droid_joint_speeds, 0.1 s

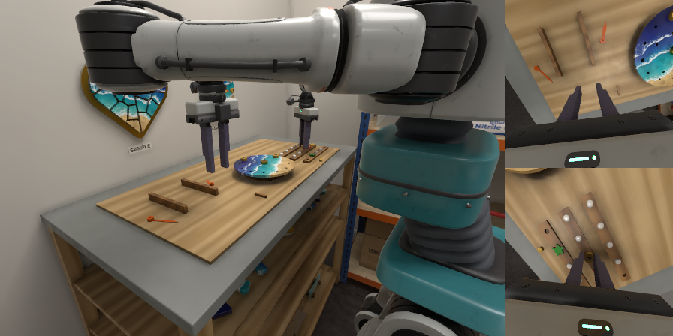R joints 85 55 -92 79 -92 84 -36, 526 -376 47, 1 0 -100, 87 -49 1, 23. L joints 92 41 -89 102 92 -92 -120, 460 179 121, 0 0 -100, -2 -100 0, 37. Torso joints 381. Base. Camera -15 566 334, 63 -69 -35, -75 -67 -2

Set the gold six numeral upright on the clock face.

[0.17, -0.04, 0.08, 0.39, 0.04, 0.24, 0.43, 1.00, 0.00, 0.00, 0.00, -0.01, 0.00, 0.00, 0.00, 0.71, 0.000, 0.000, 0.000, 0.00]
